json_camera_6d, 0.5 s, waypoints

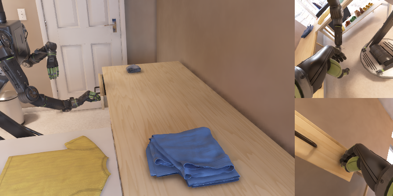R -335 4 1748, 92 24 32, 34 -88 -32, 0, tips 14 41 123, 22 50 124, 4 49 125, -12 51 121, -28 53 109. L -691 -156 1834, 1 91 41, -25 -39 89, 32, tips 15 -23 124, 21 -70 126, 4 -70 125, -12 -71 122, -28 -72 109. Base. Camera 1423, -2 -91 -41
{"right": {"position": [-0.335, 0.004, 1.748], "rotation": [-0.203, -0.401, 0.893, 0.338, -0.885, -0.321], "gripper": 0.000, "thumb": [0.014, 0.041, 0.123], "index": [0.022, 0.050, 0.124], "middle": [0.004, 0.049, 0.125], "ring": [-0.012, 0.051, 0.121], "little": [-0.028, 0.053, 0.109]}, "left": {"position": [-0.691, -0.156, 1.834], "rotation": [-0.968, 0.107, -0.227, -0.250, -0.391, 0.885], "gripper": 0.032, "thumb": [0.015, -0.023, 0.124], "index": [0.021, -0.070, 0.126], "middle": [0.004, -0.070, 0.125], "ring": [-0.012, -0.071, 0.122], "little": [-0.028, -0.072, 0.109]}, "base": [0.000, 0.000, 0.000]}

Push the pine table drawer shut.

{"right": {"position": [-0.313, 0.002, 1.753], "rotation": [-0.203, -0.401, 0.893, 0.340, -0.884, -0.320], "gripper": 0.000, "thumb": [0.014, 0.043, 0.122], "index": [0.023, 0.055, 0.126], "middle": [0.004, 0.050, 0.124], "ring": [-0.012, 0.052, 0.121], "little": [-0.028, 0.054, 0.109]}, "left": {"position": [-0.690, -0.156, 1.834], "rotation": [-0.968, 0.107, -0.227, -0.250, -0.391, 0.886], "gripper": 0.032, "thumb": [0.015, -0.022, 0.125], "index": [0.021, -0.070, 0.126], "middle": [0.004, -0.070, 0.125], "ring": [-0.012, -0.071, 0.122], "little": [-0.028, -0.073, 0.109]}, "base": [0.000, 0.000, 0.000]}
